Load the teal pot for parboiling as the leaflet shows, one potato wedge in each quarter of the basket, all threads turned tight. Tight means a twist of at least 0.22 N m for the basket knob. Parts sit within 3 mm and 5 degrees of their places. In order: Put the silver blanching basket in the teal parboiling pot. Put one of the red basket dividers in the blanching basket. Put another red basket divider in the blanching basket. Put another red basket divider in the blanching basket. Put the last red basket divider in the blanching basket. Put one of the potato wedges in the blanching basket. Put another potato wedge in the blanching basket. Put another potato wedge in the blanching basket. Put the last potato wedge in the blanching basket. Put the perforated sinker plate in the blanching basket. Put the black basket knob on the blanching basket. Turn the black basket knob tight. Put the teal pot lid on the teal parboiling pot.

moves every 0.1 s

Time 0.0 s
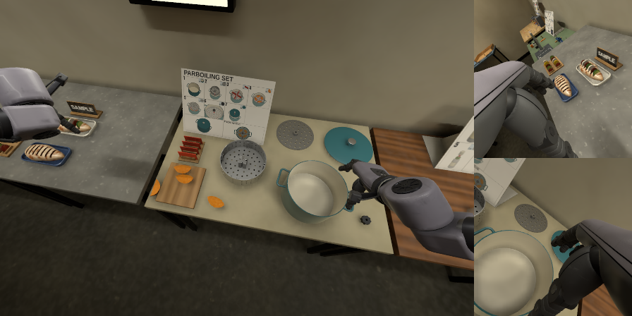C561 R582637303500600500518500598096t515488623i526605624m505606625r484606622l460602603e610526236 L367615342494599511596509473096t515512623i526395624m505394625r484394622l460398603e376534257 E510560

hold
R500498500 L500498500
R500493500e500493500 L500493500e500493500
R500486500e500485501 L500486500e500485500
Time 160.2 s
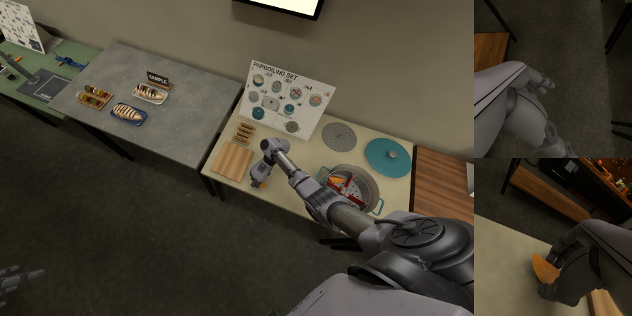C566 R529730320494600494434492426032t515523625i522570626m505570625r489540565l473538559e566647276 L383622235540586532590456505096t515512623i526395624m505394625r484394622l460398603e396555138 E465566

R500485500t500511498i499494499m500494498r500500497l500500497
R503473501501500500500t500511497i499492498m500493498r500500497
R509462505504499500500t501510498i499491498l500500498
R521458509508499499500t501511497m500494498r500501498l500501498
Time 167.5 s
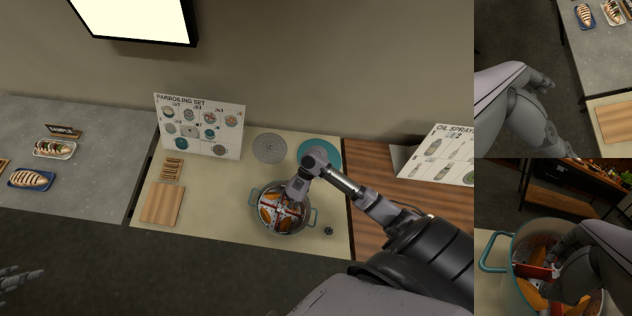C566 R563701294510598482438493422031t515524624i523570625m505570625r489540566l473538559e616634262 L383622239540586532590456505096t515512623i526395624m505394625r484394622l460398603e396555142 E465566

R497469521507513503500
R495481528510518506500
R493492532512521507500
R493497534513523507500
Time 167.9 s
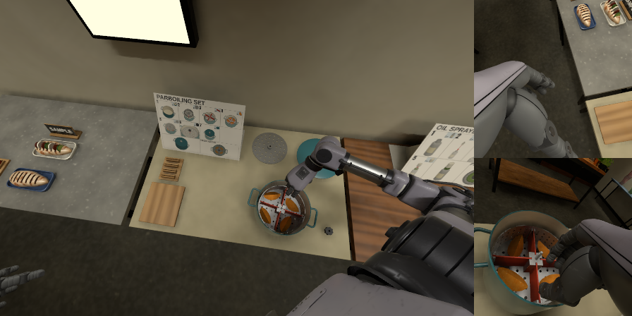C566 R560692306502600495421498438031t515524624i523570625m505570625r489540566l473538559e630615273 L383622239540586532590456505096t515512623i526395624m505394625r484394622l460398603e396555142 E465566

R492498535514523507500
R492498536515524506500
R492499536515524506500
R492500537514524506500
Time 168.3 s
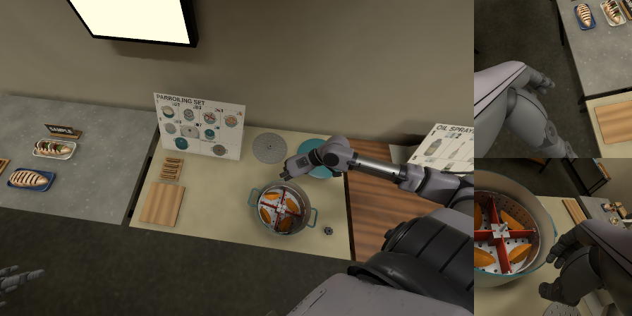C566 R557690321495599515405501468031t515524624i523570625m505570625r489540566l473538559e634607275 L383622239540586532590456505096t515512623i526395624m505394625r484394622l460398603e396555142 E465566

R492501537512525506500
R491504538509526505500
R491508538506526504500
R490512538503527504500
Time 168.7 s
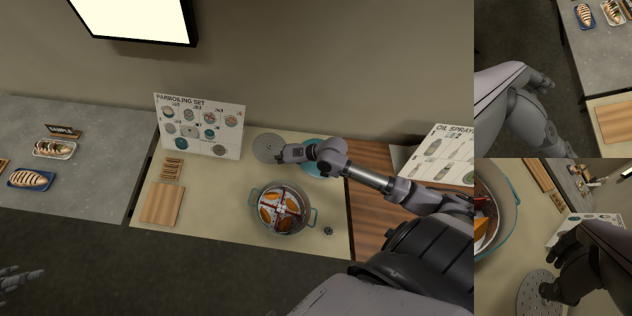C566 R553692338497596529400495505031t515524624i523570625m505570625r489540566l473538559e628620266 L383622239540586532590456506096t515512623i526395624m505394625r484394622l460398603e396555142 E465566

R491515537500527504500
R492517536497527503500
R492519535495526503500
R491521534492526503500
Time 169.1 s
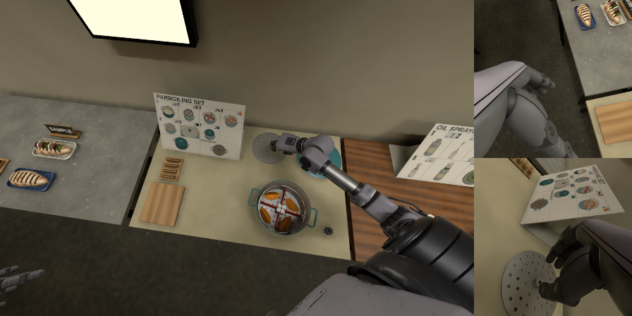C566 R550699353502597524410491543031t515524624i523570625m505570625r489540566l473538559e610637264 L383622239540586532590456506096t515512623i526395624m505394625r484394622l460398603e396555142 E465566

R491522532491526503500
R492522533491526503500
R492522532491525503500
R493523530491523503500
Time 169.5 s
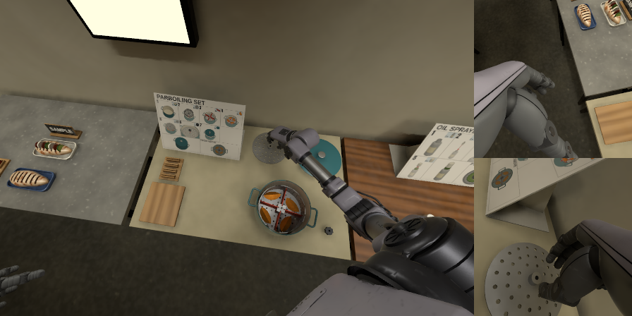C566 R546708366503600509433495574031t515524624i523570625m505570625r489540566l473538559e591645271 L383622239540586532590456506096t515512623i526395624m505394625r484394622l460398603e396555142 E465566

R493526526492520503500
R495525515495513501500
R497523506498506500500
R499515501500502500500
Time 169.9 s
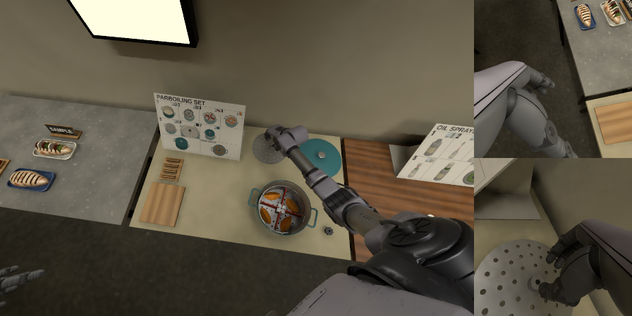C566 R544718373500600499449501586031t515524624i523570625m505570625r489540566l473538559e579646279 L383622239540586532590456506096t515512623i526395624m505394625r484394622l460398603e396555142 E465566

hold
hold
hold
R502508500t500498500i500502500m500502500
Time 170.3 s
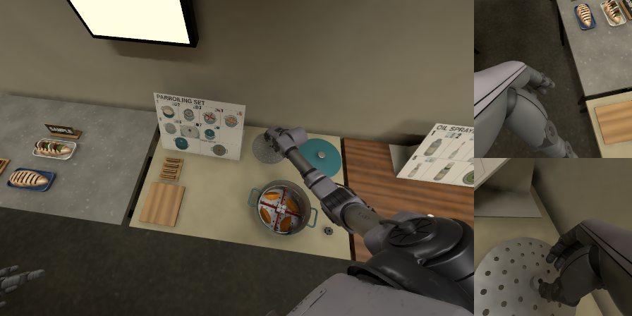C566 R544719373500600500449500586031t515524624i523570625m505570625r489540566l473538559e578646279 L383622239540586532590456506096t515512623i526395624m505394625r484394622l460398603e396555142 E465566

R503515500t500495500i500505500m500505500
R502516500t500496500
R501514500
R500512500
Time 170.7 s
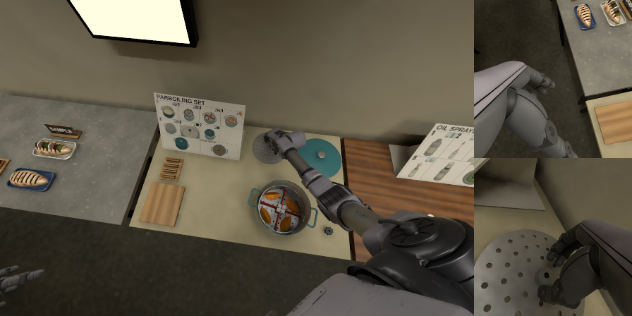C566 R545726373500600500449500586040t515520624i523574625m505575625r489540566l473538559e575646281 L383622239540586532590456506096t515512623i526395624m505394625r484394622l460398603e396555142 E465566

R500510499
hold
R500501500
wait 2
Rt500503500i500498500m500498500
Rt500506500i500495500m500495500
